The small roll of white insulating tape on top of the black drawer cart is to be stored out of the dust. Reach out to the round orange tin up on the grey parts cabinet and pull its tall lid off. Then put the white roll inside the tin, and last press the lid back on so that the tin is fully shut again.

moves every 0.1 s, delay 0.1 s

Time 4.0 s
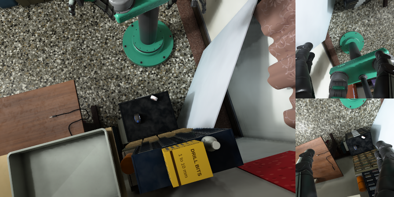C581 R450651350500600500600500495126t500425646i512574647m488574647e454585413 L541673372500600500400500505126t500575645i512426647m488426647e547594434

hold
R502503497501501499500
R505507492501502497500
R510513484503504493500
R514520476504506489500
R518528466506510485500
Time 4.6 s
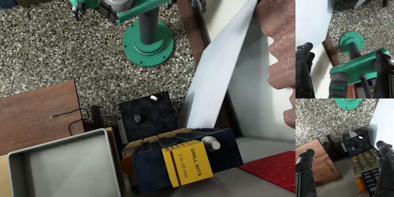C581 R453655345507600503599493491126t500425646i512574647m488574647e452586408 L541673372500600500400500505126t500575645i512426647m488426647e547594434

R522534459507513482500
R522535455508516480500
R519534455509517479500
R515532455509518479500t500506500i500494500m500494500
R512531455509518480500t500512500i500488500m500488500
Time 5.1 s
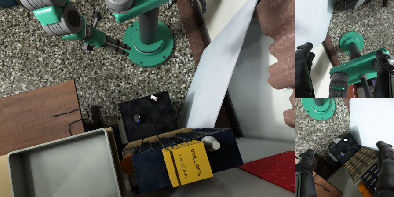C581 R465672324541590512586466463126t500425646i512574647m488574647e438598381 L541673372500600500400500505126t500575645i512426647m488426647e547594434

R509528456509519481500i500489500m500489500
R505527456509520481500t500510499i500489499m500489499
R501525456509520481500t500507500i500489500m500489500
R497524455509520481500t500506500i500490500m500490500
R493524454510520482500t500505500i500495500m500495500
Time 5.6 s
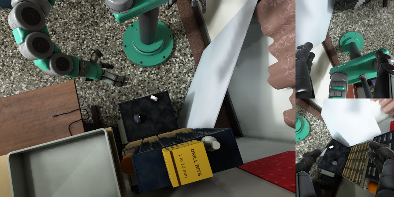C581 R468685301572569508554452431098t500441646i512556647m488556647e422619358 L541673372500600500400500505126t500575645i512426647m488426647e547594434

R489523454510520482500t500506500i500496500m500496500
R485523454510521482500t500500501i500497500m500497500
R482523454511521483500t500511501i500487500m500487500
R480526453511520483500t500501500i500499500m500499500e481549479
R476525452510521483500t500507499i500496500m500496500
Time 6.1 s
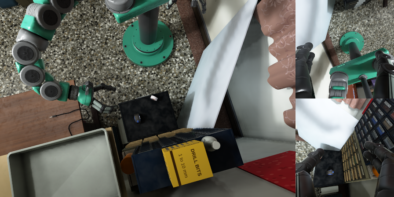C581 R462697276590543491511459410080t500449647i512546647m488546647e410645343 L541673372500600500400500505126t500575645i512426647m488426647e547594434

R473527451511521482500t500498499i500506500m500506500
R472528450511521482500
R472528449510520483500
R475527448510519483500
R484524446508517484500
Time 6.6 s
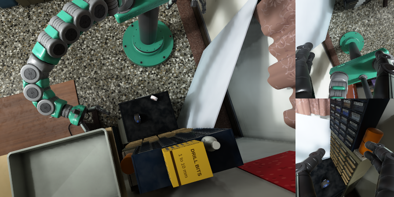C581 R449711250592519466470481407084t500448646i512550647m488550647e404673331 L541673372500600500400500505126t500575645i512426647m488426647e547594434

R496520443507515484500
R509511447505511486500
R520502456502508490500
R524496469500505493500
R520494481499503496500
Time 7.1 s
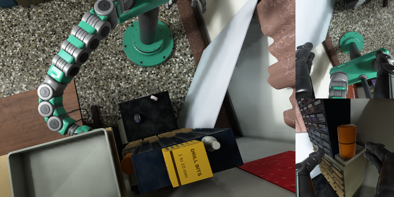C581 R452716224588503452452499412085t500448646i512551647m488551647e408697316 L541673372500600500400500505126t500575645i512426647m488426647e547594434

R511496489499502498500
R505497495
hold
hold
hold
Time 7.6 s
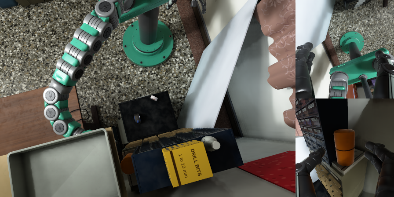C581 R456715220587500450450500413085t500448646i512551647m488551647e413699313 L541673372500600500400500505126t500575645i512426647m488426647e547594434

R502500499
R505500497
R511500494
R516500491
R522500488
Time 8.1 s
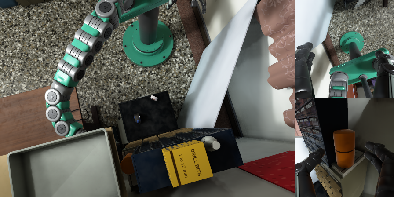C581 R460715218587500450450500413085t500448646i512551647m488551647e414699312 L541673372500600500400500505126t500575645i512426647m488426647e547594434

R525500486
R526500485
R527500485
R523501487
R518500489t500504500i500498500m500498500
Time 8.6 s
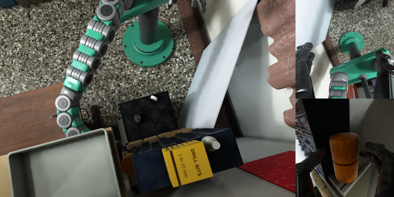C581 R473715211587500451451500413085t500448646i512551647m488551647e422703307 L541673372500600500400500505126t500575645i512426647m488426647e547594434

R512500492t500506500
R507501495t500515499i500491500m500491500
R505500498t500501500i500497500m500497500
R502500499t500508500i500492500m500492500
Rt500510499i500490499m500491499
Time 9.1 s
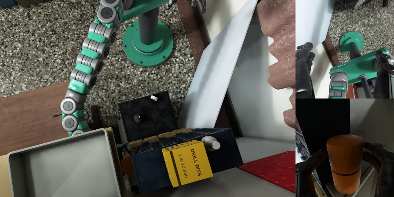C581 R478715208587500450450500413074t500455646i512546647m488546647e426706305 L541673372500600500400500505126t500575645i512426647m488426647e547594434

R500500500t500514499m500490500
Rt500524495i500483498m500483498
Rt500530493i500478497m500478497
R500498500t500533491i500472495m500472495
R500496500t500534491i500471495m500471495
R500493500
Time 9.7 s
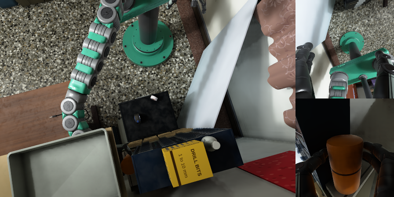C581 R478715208587500450450500413069t500458645i512544646m488544647e426706305 L541673372500600500400500505126t500575645i512426647m488426647e547594434

R500492500
R500494500
hold
hold
hold
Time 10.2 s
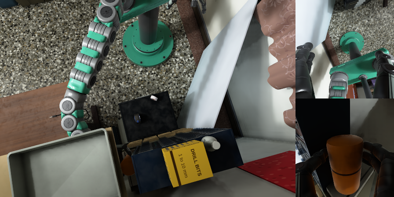C581 R478712208587500450450500413068t500458645i512544646m488544647e426703305 L541673372500600500400500505126t500575645i512426647m488426647e547594434

hold
R495499505 L501504494t500494500i500506500m500506500
R489498512 L501510487499501500500t500489500i500511500m500511500
R481497522 L502518477498501501500t500488500i500512500m500512500
R475496532 L503524468496502502500t500490500i500511500m500511500
R477499543500498500500 L504531460495502502500t500493500i500511500m500511500
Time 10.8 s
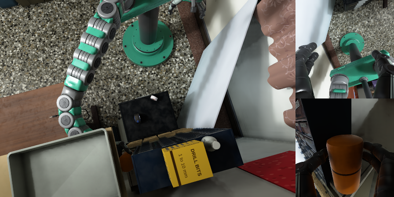C581 R473712213586500450450500414068t500459645i512544646m488544647e424697309 L541677367499600499400500506112t500565646i512436647m488436647e547596429

R482502551 L504536456494503502500t500494500i500504500m500504500
R492512555500496501500e475472532 L504541453493504502500t500495500i500504500m500504500
R505520557500495501500 L505545450492504503500i500501500m500501500
R519527554500494501500 L506549449491504503500t500495501i500509500m500509500
R529533548500493501500 L506550450490505503500t500501500i500502500m500502500
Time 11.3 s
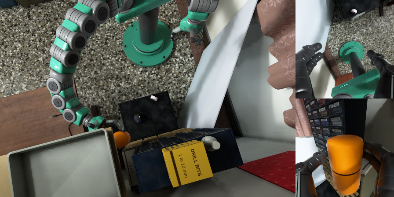C581 R467716239587499451451500413068t500458645i512544646m488544647e413682325 L543697344495599491401496512094t500556646i512445647m488445647e551608410

R535537541500493501500 L506553452489506504500t500499500
R537541536500493501500 L506553454488506505500t500487499i500509500m500509500
R540544531500493501500 L507556456487506505500t500498499i500500499m500500499
R542546527501493501500 L506559459487507505500i500499500m500499500
R541546523501494501500 L506560462486508505500
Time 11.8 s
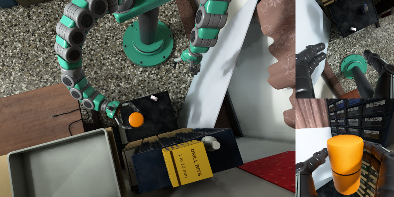C581 R486736261592499460460500408068t500458645i512544646m488544647e415689330 L546724318486596477403491523078t500548646i512453647m488453647e560627391

R542546521500495501500 L506562465485508505500
R543548519500495500500 L506563468484509506500
R542550517500495500500e533537484 L505565472483510507500
R537547514500496501500 L505562478483509507500e529567492
R531543511500497501500 L505560484484508506500e521567496
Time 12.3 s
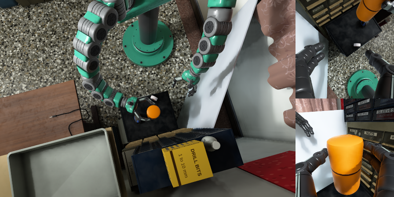C581 R508761272595499469469500405068t500459645i512544646m488544647e430707324 L549756300470586459410488541088t500553645i512448647m488448647e574656378

R527539508500498500500 L505555488485507505500e512567501
R522536506500498500500 L504548492487506505500e502563505
R518534505 L504542494488506504500e496556505
R515531504500499500500 L502540496488506504500e492552501
R514531504 L501538496488505504500e493549498
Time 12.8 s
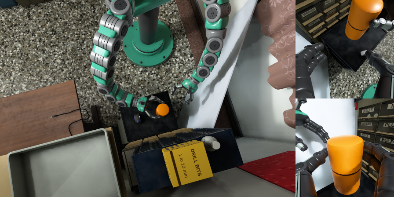C581 R521781276596500473473500404068t500459645i512544646m488544647e444724320 L550783294455571446418491556088t500553645i512448647m488448647e578689377

R511529503500499500500 L500536498489505505500e494547496
R507529502 L499535499489505505500e495547496
R505528501 L498534500489505505500e496548495
R505527501 L497536501489505505500e499550493
R504529502 L494540501488505507500e503555491
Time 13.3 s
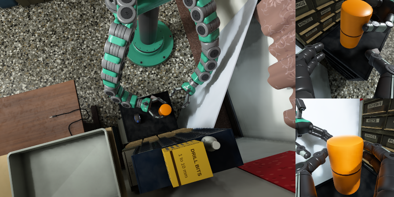C581 R526797278597500475475500403068t500459645i512544646m488544647e453739319 L550801292444556439424496565088t500553645i512448647m488448647e575714374

R502525500 L491540502488504508500e506556490
R500518500 L492532502491503507500e505545493
R500511500 L492520502494501505500e500531497
R501506500 L495509501
R500505500e498503498 L499502501499500501500
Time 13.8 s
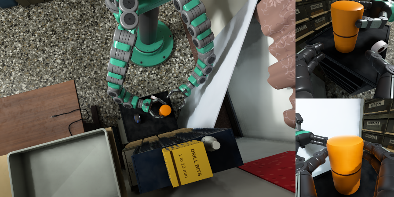C581 R527808278597500475475500403068t500458645i512544646m488544647e456750319 L546818293435538434429500570088t500553645i512448647m488448647e577738371

R500503500 L500501500
hold
hold
hold
L498501498
L495503495
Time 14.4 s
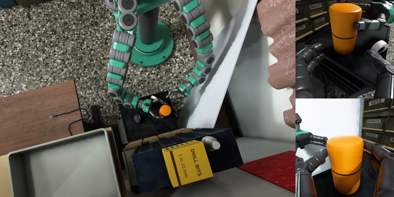C581 R527809278597500475475500403068t500458645i512544646m488544647e456751319 L545819293435537434429500570088t500553645i512448647m488448647e577739371

L490506490e495505492
L485508486e495507488
L482510481
L480511479e488514487
L481511480e490512487
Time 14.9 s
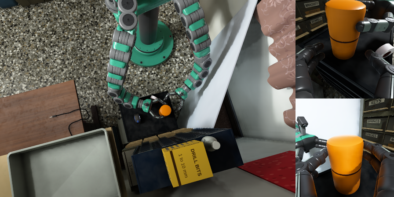C581 R527809278597500474474500403068t500458645i512544646m488544647e456751319 L539822287435537434429500570088t500553645i512448647m488448647e573743366

L484508483t500497500i500502499m500502499e491510490
L488505488t500495500i500504500m500504500e493508494
L492503492t500495500i500504500m500504500e496504496
hold
L499501499t500487500i500510500m500510500
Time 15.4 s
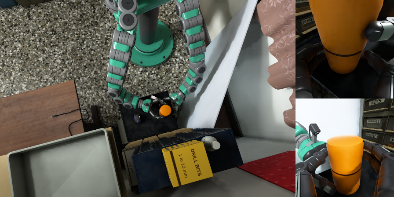C581 R527809278597500474474500403068t500458645i512544646m488544647e456751319 L532826279435537434429500570081t500549645i512451647m488451647e570749361

Lt500499500i500502500m500502500
Lt500494500i500507500m500507500
Lt500485498i500514499m500514499
L500500500t500472495i500524497m500524497
Lt500471494i500524496m500525496
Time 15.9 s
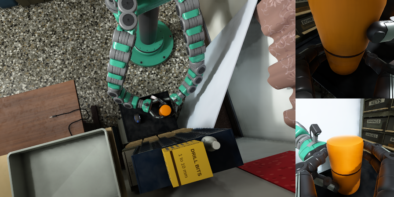C581 R527809278597500475475500403068t500458645i512544646m488544647e456751319 L532826279435537434429500570070t500543645i512456647m488456647e570749361

Lt500466491i500530494m500530494
R500498500
R500496500
R501493500
R500490499
R495485496500502500500
